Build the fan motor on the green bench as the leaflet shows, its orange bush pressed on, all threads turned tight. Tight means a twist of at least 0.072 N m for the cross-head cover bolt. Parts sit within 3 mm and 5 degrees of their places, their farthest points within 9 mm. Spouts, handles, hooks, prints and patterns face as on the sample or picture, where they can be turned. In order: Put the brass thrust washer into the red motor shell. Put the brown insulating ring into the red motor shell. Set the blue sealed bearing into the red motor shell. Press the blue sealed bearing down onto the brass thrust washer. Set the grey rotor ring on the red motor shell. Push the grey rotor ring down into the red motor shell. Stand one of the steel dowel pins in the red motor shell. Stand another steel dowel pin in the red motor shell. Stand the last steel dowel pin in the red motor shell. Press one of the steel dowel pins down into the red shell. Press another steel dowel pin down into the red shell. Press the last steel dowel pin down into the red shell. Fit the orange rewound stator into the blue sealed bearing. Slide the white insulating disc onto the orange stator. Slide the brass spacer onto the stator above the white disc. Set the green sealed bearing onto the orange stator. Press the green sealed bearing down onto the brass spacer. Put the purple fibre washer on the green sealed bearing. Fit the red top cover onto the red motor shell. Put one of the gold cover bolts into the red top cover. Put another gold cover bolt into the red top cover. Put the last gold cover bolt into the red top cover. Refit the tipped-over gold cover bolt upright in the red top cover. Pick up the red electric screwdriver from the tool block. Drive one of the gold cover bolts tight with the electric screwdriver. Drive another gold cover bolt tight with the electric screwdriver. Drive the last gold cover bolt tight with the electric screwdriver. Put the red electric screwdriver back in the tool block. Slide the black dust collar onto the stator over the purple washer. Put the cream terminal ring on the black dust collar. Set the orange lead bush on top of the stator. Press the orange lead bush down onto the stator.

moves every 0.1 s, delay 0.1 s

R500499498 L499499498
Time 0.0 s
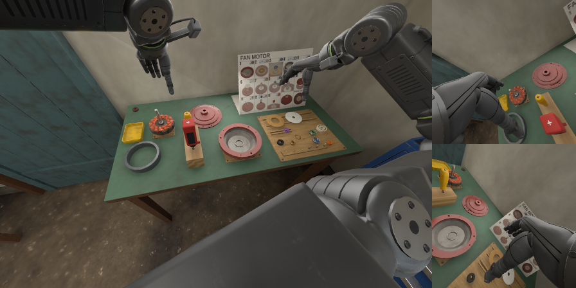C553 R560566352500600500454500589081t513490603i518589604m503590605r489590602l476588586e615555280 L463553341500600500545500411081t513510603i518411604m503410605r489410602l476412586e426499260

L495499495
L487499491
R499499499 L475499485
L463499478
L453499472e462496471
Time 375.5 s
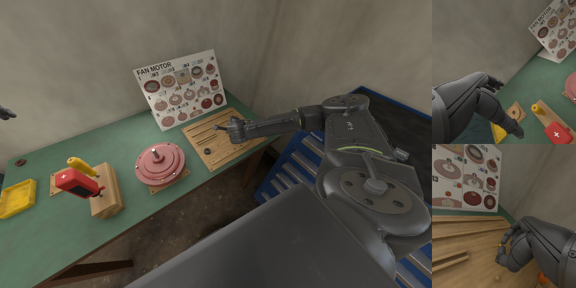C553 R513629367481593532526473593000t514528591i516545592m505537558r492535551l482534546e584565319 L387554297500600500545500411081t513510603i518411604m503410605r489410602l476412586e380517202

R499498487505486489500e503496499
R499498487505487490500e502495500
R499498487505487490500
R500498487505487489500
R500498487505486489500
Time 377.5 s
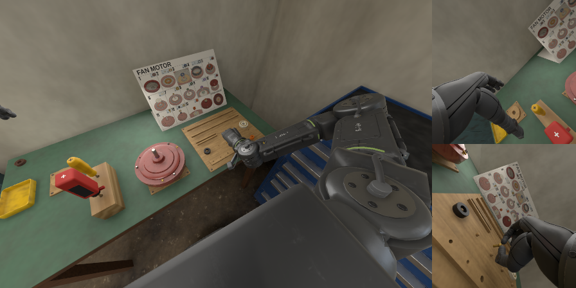C553 R512628348505584555435461566000t514528591i516545592m505537558r492535551l482534546e590562315 L387554297500600500545500411081t513510603i518411604m503410605r489410602l476412586e380517203

R500502487505487489500e505503495
R500503488505487489500
R500504488505486489500
R500505488505486489500t499503499
R500506489505486490500
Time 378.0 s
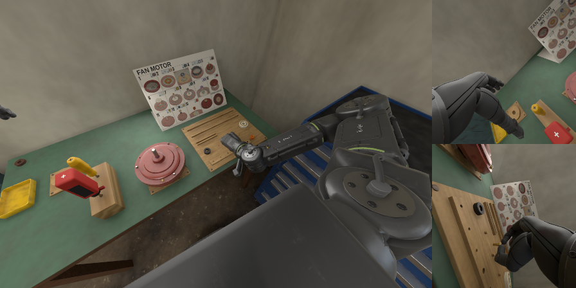C553 R511630343507579562418469549000t516529590i516545593m505537558r492535551l482534546e592562314 L387554297500600500545500411081t513510603i518411604m503410605r489410602l476412586e380517203

R500507490505487490500
R500510491504490492500
R500511493503493494500
R500508495501496497500
hold
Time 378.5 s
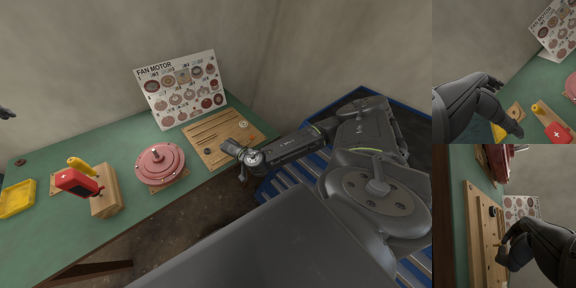C553 R511633340506574566410476536000t515529591i516545593m505537558r492535551l482534546e592563314 L387554297500600500545500411081t513510603i518411604m503410605r489410602l476412586e380517203

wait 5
R500500500
hold
R500500500
hold
hold
hold
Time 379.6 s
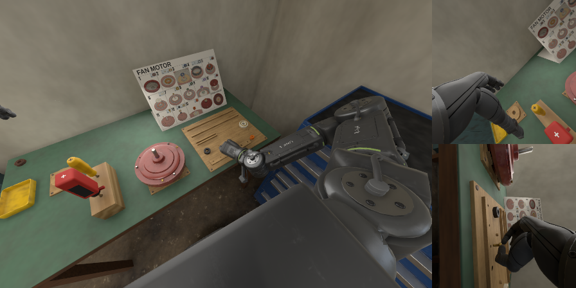C553 R511634340506575566409476535000t515529591i516545593m505537558r492535551l482534546e592564314 L387554297500600500545500411081t513510603i518411604m503410605r489410602l476412586e380517203

Rt500502499i501496497
hold
hold
R501500499
R502501499
R502502499
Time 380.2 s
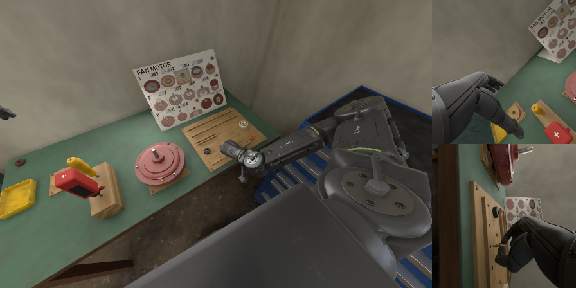C553 R511634340506575566409476535000t515528591i516545592m505537558r492535551l482534546e592564314 L387554297500600500545500411081t513510603i518411604m503410605r489410602l476412586e380517203

R501502499
R500502499
hold
R500501500
R501501500
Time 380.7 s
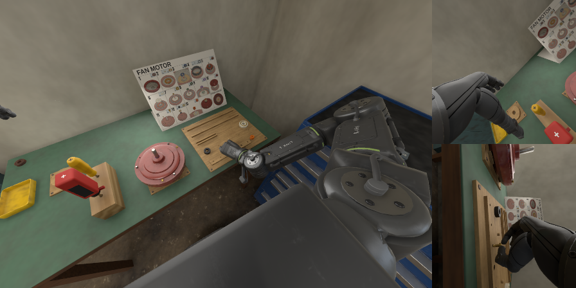C553 R511635340506575566409476535000t515528591i516545592m505537558r492535551l482534546e591564314 L387554297500600500545500411081t513510603i518411604m503410605r489410602l476412586e380517203

R501501499
R501501499
hold
hold
hold
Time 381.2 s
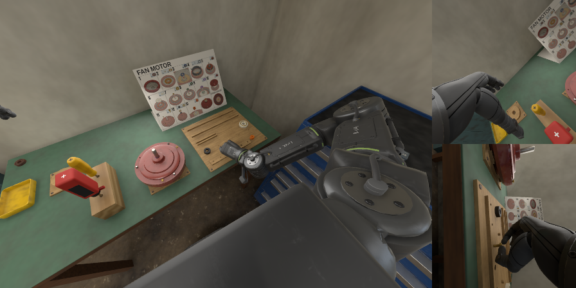C553 R512635340506575566409476535000t514528591i516545592m505537558r492535551l482534546e591564314 L387554297500600500545500411081t513510603i518411604m503410605r489410602l476412586e380517203

hold
hold
hold
R500499499t501504499m500500499l500500499
R500498499
Rr500500499
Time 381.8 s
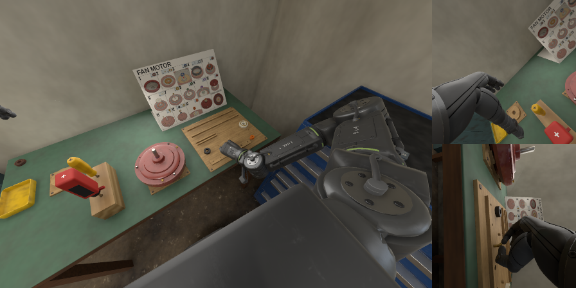C553 R511635340506575566409476535000t514528591i516545592m505537557r492535551l482534546e591564314 L387554297500600500545500411081t513510603i518411604m503410605r489410602l476412586e380517203

R500499499t501503499
hold
R500500499
hold
R500501499
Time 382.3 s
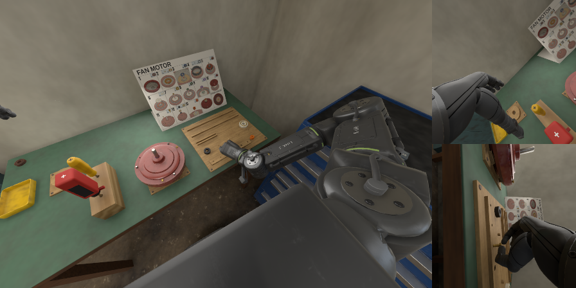C553 R511635340506575566409476535000t515528591i516545592m505537557r492535550l482534546e591564314 L387554297500600500545500411081t513510603i518411604m503410605r489410602l476412586e380517203

hold
hold
R501501500
hold
hold
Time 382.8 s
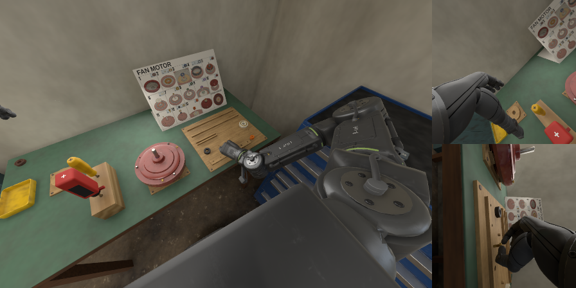C553 R511635340506575566409476535000t514528591i516545592m505537557r492535550l482534546e591564314 L387554297500600500545500411081t513510603i518411604m503410605r489410602l476412586e380517203

hold
hold
hold
hold
R501499499
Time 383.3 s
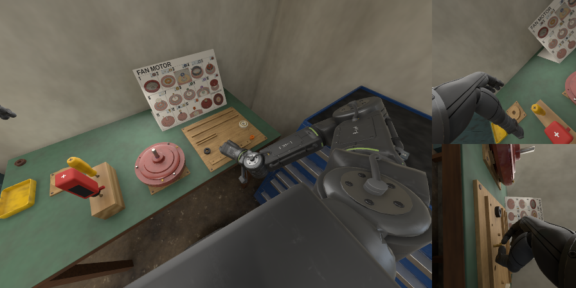C553 R511635340506575566409476535000t514528591i516545592m505537557r492535550l482534546e591564314 L387554297500600500545500411081t513510603i518411604m503410605r489410602l476412586e380517203

R501498499
hold
hold
R500499499
Rt500503498i500497499
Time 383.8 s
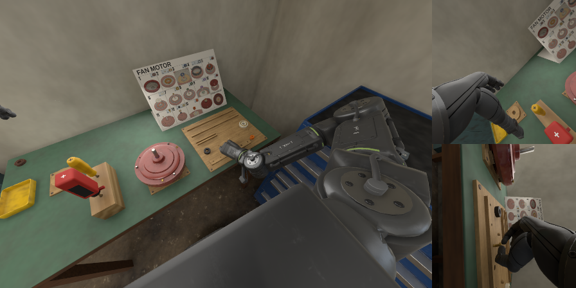C553 R511635340506575566409476535000t515528591i516545592m505537557r492535550l482534546e592564314 L387554297500600500545500411081t513510603i518411604m503410605r489410602l476412586e380517203

hold
hold
hold
R501499498
hold
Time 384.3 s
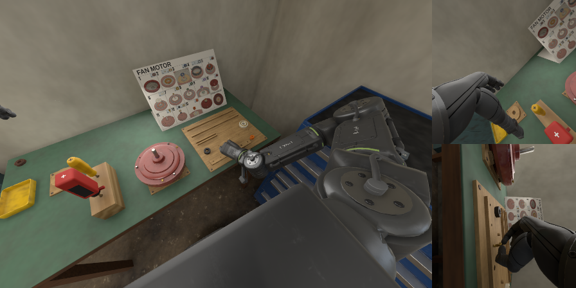C553 R511635340506575566409476535000t514529590i516545592m505537557r492535550l482534546e591564314 L387554297500600500545500411081t513510603i518411604m503410605r489410602l476412586e380517203

R501500498
hold
R500501499
hold
hold
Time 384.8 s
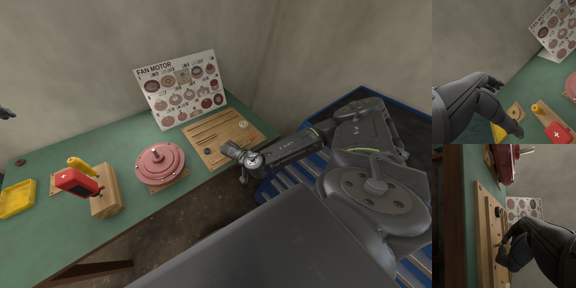C553 R511635340506575566409476535000t514529590i516545592m505537557r492535550l482534546e591564314 L387554297500600500545500411081t513510603i518411604m503410605r489410602l476412586e380517203

R500500499
hold
hold
hold
hold
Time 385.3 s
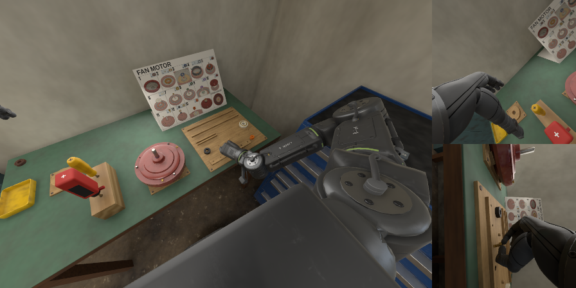C553 R511635340506575566409476535000t514529590i516545592m505537557r492535550l482534546e591564314 L387554297500600500545500411081t513510603i518411604m503410605r489410602l476412586e380517203

R501500499
hold
hold
hold
hold
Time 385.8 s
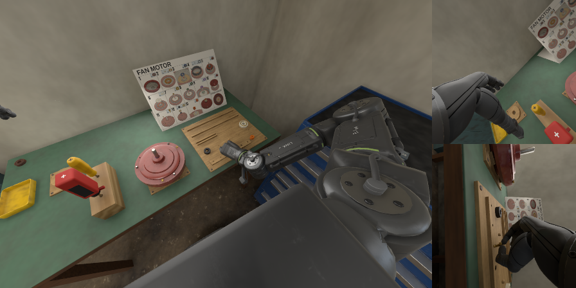C553 R511635340506575566409476535000t514530589i516543591m505537557r492535550l482534546e591564314 L387554297500600500545500411081t513510603i518411604m503410605r489410602l476412586e380517203

R501500500t500502500i500498499r500500501
R500501500
hold
R500500499t500502500i500498499
hold
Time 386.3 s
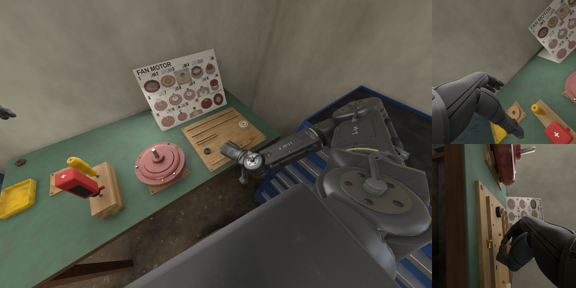C553 R511636340506575566409476535000t514532590i516542591m505537557r492535551l482534546e591565314 L387554297500600500545500411081t513510603i518411604m503410605r489410602l476412586e380517203

Rr500500499
hold
hold
hold
hold
Rr500500501
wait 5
R502499499493497499500t500501500i500499500m500500501l500500501
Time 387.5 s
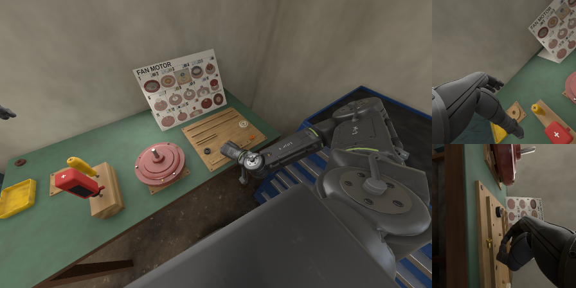C553 R511636340506575566409476535000t514532590i516542591m505537557r492534551l482534546e591565314 L387554297500600500545500411081t513510603i518411604m503410605r489410602l476412586e380517203

R503499498486494499500t500496500i499506500m500500502r500500502
R504498498481491498500t500492502i498512501m500501503r500499503l500500501e519484487
R504497497479490498500t500490501i498514501m500501503l500500501
R503496497479490499500m500501503r500499502l500500501
R503496497478490499500r500500502l500500501
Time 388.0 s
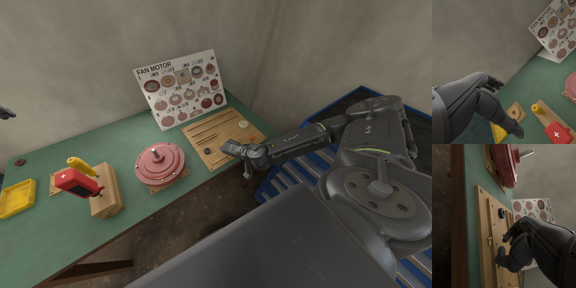C553 R513636339503588547405487529011t514523591i514555592m506537560r492533554l482534547e597559310 L387554297500600500545500411081t513510603i518411604m503410605r489410602l476412586e380517203

R503497498478491499500m500499502l501499503
R503497498478491499500i500500499e501488500
R503497498478491499500
R502497498478491499500e493487508
R502497498479491499500
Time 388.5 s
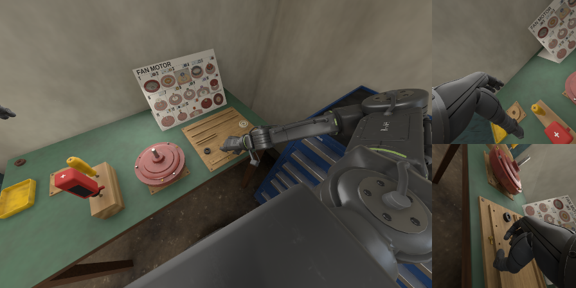C553 R514636337501598521402496520012t514522591i514557591m506536562r492534556l482533550e598553310 L387554297500600500545500411081t513510603i518411604m503410605r489410602l476412586e380517203

R502497498481492500500e491491509
R501497498487494500500
hold
hold
hold
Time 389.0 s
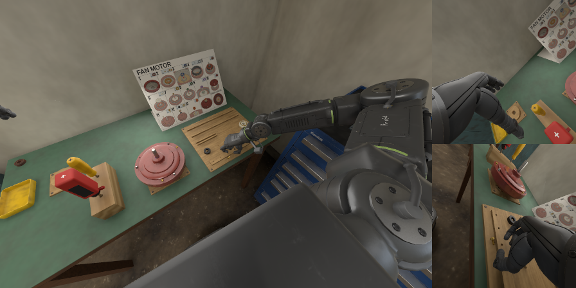C553 R514635336500600501401500511012t514522591i514557591m506536562r492534556l482533550e595551312 L387554297500600500545500411081t513510603i518411604m503410605r489410602l476412586e380517202

hold
hold
hold
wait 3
R500501498500493500500t500503499i500498500
R499502497500486500500r500500499e496505503
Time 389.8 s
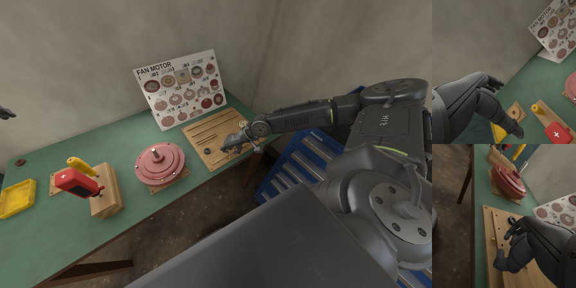C553 R514635336500600500400500510012t514522591i514556591m506536562r492534556l482533550e595551312 L387554297500600500545500411081t513510603i518411604m503410605r489410602l476412586e380517203

R498503496500481500500t500502500r499500500
R497502496500479500500t500501500e494512504
R497502496500478501500t500502499i500498499m500500498r500500498l500500498e492511506
R497502495500478501500t500499500i500499500m499500500r501500500l500499500
R497502495500478501500t500501499i500497499m500500499r500500499l500500499
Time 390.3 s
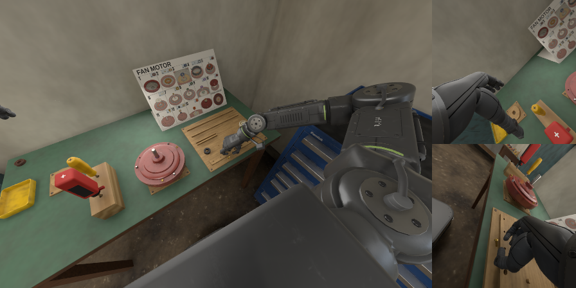C553 R513637334500600500403500477008t514525590i515554591m505536561r492533555l482532549e593555314 L387554297500600500545500411081t513510603i518411604m503410605r489410602l476412586e380517202

R497503495500478500500t500499501i500501501m500500501r500500501l500500501
R497503496500478500500
R498503497500479500500i500501501
R498506497500483500500
R498508497500489500500
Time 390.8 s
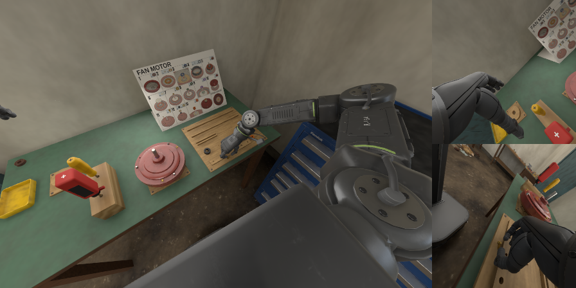C553 R512639333500600500413500451009t514524591i515554592m505536562r492533555l482533550e588557318 L387554297500600500545500411081t513510603i518411604m503410605r489410602l476412586e380517202

R499509497500494500500
R500508498
hold
hold
hold
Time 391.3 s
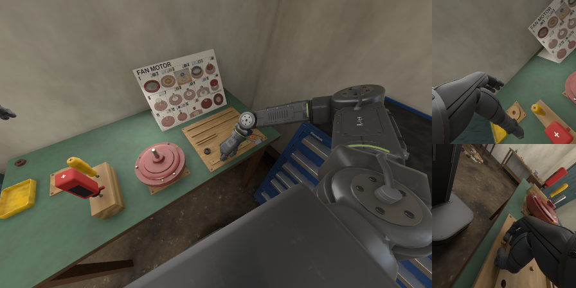C553 R512641333500600500415500448009t514524591i515554592m505536562r492533555l482533550e586558319 L387554297500600500545500411081t513510603i518411604m503410605r489410602l476412586e380517202

hold
Rt500505500i500495500
hold
R500500500i500495500
Rt500498499i500499499
Rt501501498i501497498m500500499r500500499l500500499
Rt501501498i501497498m500500498r500500498l500500498
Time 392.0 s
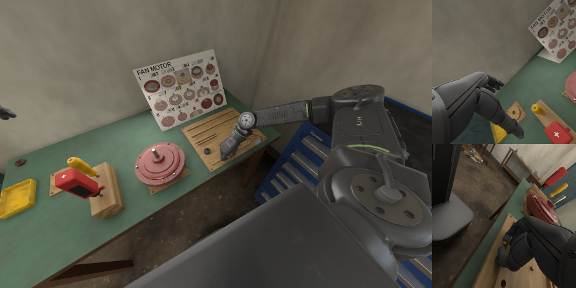C553 R512641333500600500415500448004t514527591i515550592m505536562r492533555l482533550e586559319 L387554297500600500545500411081t513510603i518411604m503410605r489410602l476412586e380517203

Rm500500497r500500497
Rm500500497l501500498
Rt500501500l501501498
Ri500499500m500500498r500501498
Rl500501499
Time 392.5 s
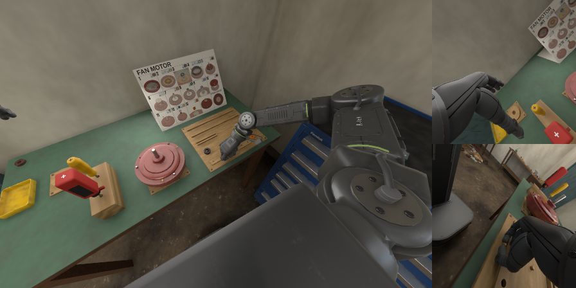C553 R512641333500600500415500448001t515528589i516548590m505536558r492533552l482533547e586558319 L387554297500600500545500411081t513510603i518411604m503410605r489410602l476412586e380517202

Rt500501500i500499500
hold
Ri500498500
Rt500501500
hold
Rt499502500
hold
Ri500498500
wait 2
R500495499
R501490499
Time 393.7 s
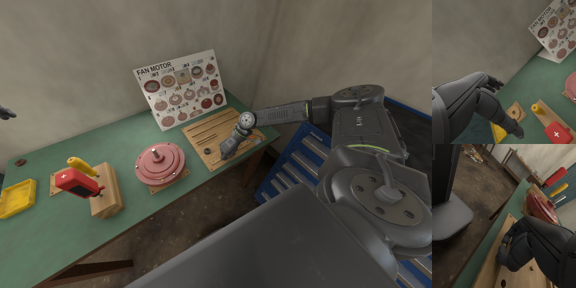C553 R512641333500600500415500448000t515530590i516546591m505536557r492534551l482534546e586558319 L387554297500600500545500411081t513510603i518411604m503410605r489410602l476412586e380517203

R501485499t500502499
R500484499i500498499e503491499
R500488498t500502500
hold
Rt499503501i500498501m500500505r500499505l500499504
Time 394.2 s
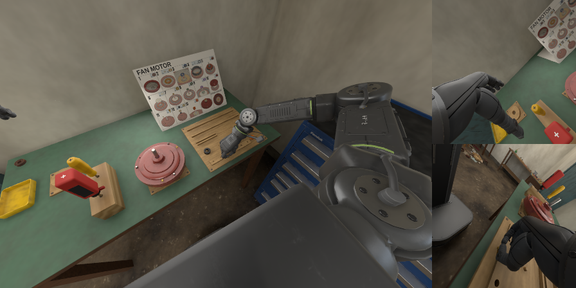C553 R512636333500600500415500448000t515532589i516544590m505536557r492534551l482534546e588556318 L387554297500600500545500411081t513510603i518411604m503410605r489410602l476412586e380517202

Rt500504501
Rr500500504
R500501499t500501499
R500506500t501502498i501496498m500501499r500501498l500500499
R500507500m500500498r500500497l500500498
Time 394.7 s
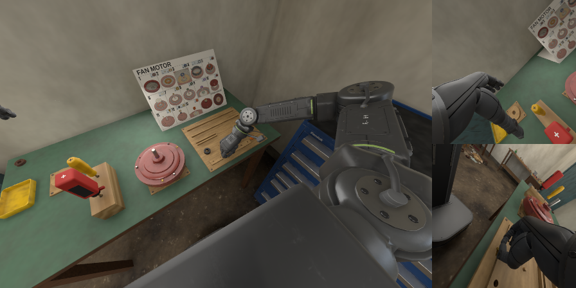C553 R512636333500600500415500448000t514534591i516544592m506536562r492534556l482533550e587556318 L387554297500600500545500411081t513510603i518411604m503410605r489410602l476412586e380517202

R500501500m500500497
R501493499t500503499r500500498l501500498
R501492499m500500498r500501498
Rl500501498
hold
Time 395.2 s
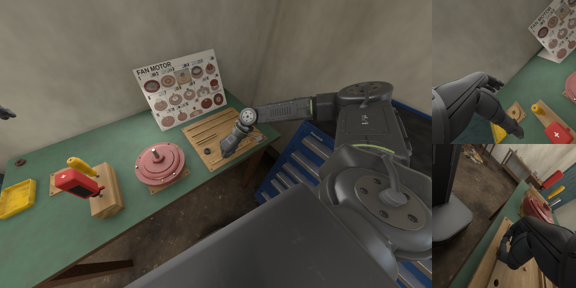C553 R512636333500600500415500448000t514534590i516543592m506536558r492535552l482533547e588556318 L387554297500600500545500411081t513510603i518411604m503410605r489410602l476412586e380517202

Rm500500499
Rt500502499i500498499
hold
Ri500498498
hold
R500499499
hold
Ri501498499
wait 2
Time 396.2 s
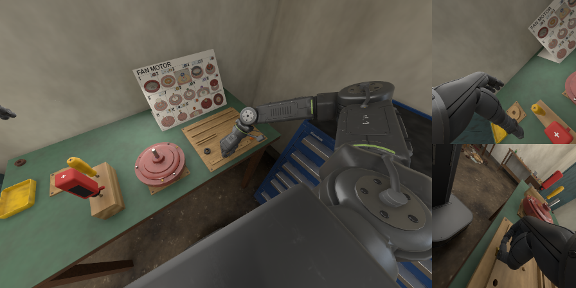C553 R512636333500600500415500448000t514534590i517543591m506536557r492535551l482534546e588556318 L387554297500600500545500411081t513510603i518411604m503410605r489410602l476412586e380517202

R500500504500494500500t500501499i500499499
R499501509500488500500t500497500i499503500m500500502r500500501l500500501
R499501512500484500500t500492500i498510500m500500504r500499503l501499502
R499501512500484500500t500489501i498513500m500500505r500499504l500499503
R499500508500488500500t500491500
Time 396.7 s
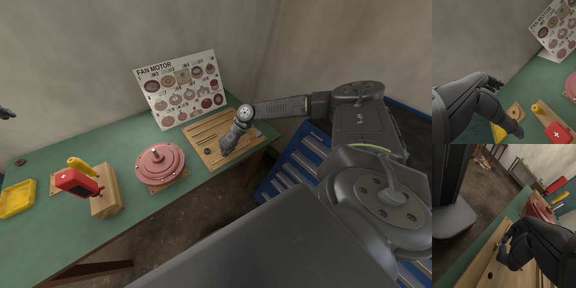C553 R512636336500600500424500436004t514527590i515551591m506536561r492534554l482533548e583557321 L387554297500600500545500411081t513510603i518411604m503410605r489410602l476412586e380517202

Rt500495500i499505500
Rt500499500l500500501
Ri500499500
hold
hold
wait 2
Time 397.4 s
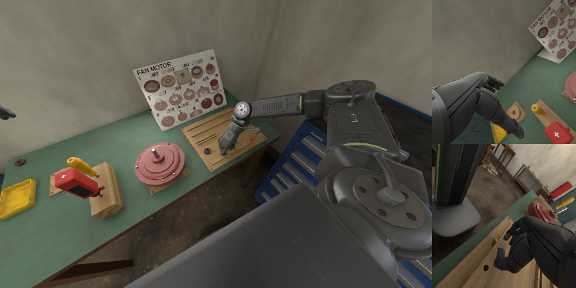C553 R511636337500600500427500431010t514523591i514555591m506536562r492534555l482533550e582557322 L387554297500600500545500411081t513510603i518411604m503410605r489410602l476412586e380517202

hold
R501500499500508500500
R502500498500516500500
R502500497500521500500e515495491
R502500496500523500500
R502499496500524500500
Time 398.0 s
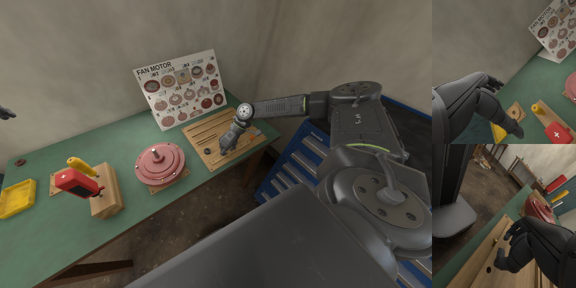C553 R512636337500600500417500444010t514523591i514555591m506536562r492534555l482533550e586556319 L387554297500600500545500411081t513510603i518411604m503410605r489410602l476412586e380517202

R502499497500524500500
R502500497501524500500
R502500497501524500500
R502500496500524500500
R501499496500524500500
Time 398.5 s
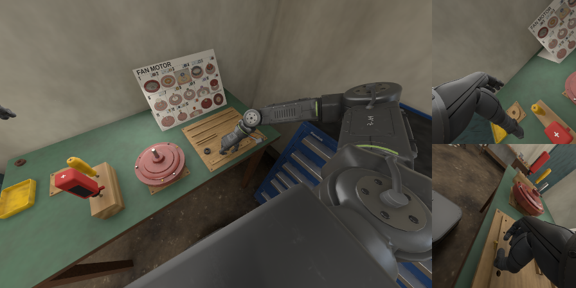C553 R513636336501600500403501476010t514523591i514555591m506536562r492534555l482533550e592555315 L387554297500600500545500411081t513510603i518411604m503410605r489410602l476412586e380517202

R502499496500524500500
R501499497500524501500
R502500497500524501500
R501500496500524501500
R501499496500524500500
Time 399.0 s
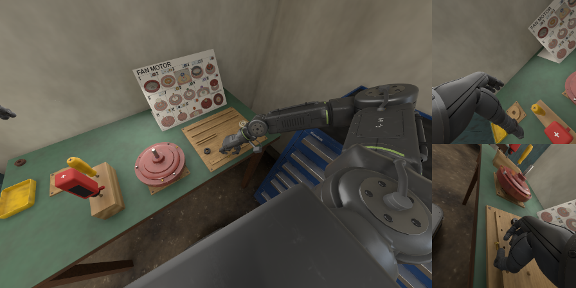C553 R513637335501600500401501510010t514523591i514555591m506536562r492534555l482533550e596554312 L387554297500600500545500411081t513510603i518411604m503410605r489410602l476412586e380517202

R501499496500524500500
R501499497501525500500
R502500497501524500500
R502503497501520501500
R501505498501515501500
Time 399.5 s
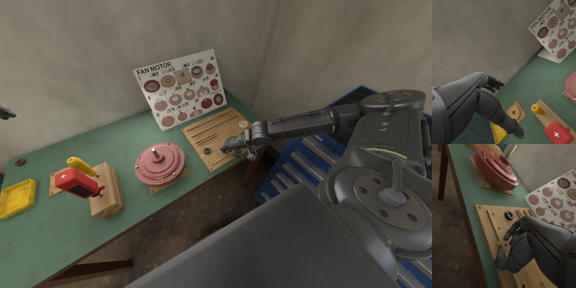C553 R514637334501600500410501543010t514523591i514555591m506536562r492534555l482533550e598557309 L387554297500600500545500411081t513510603i518411604m503410605r489410602l476412586e380517203

R501507498500509501500
R500507499
R500505499500502500500
hold
hold
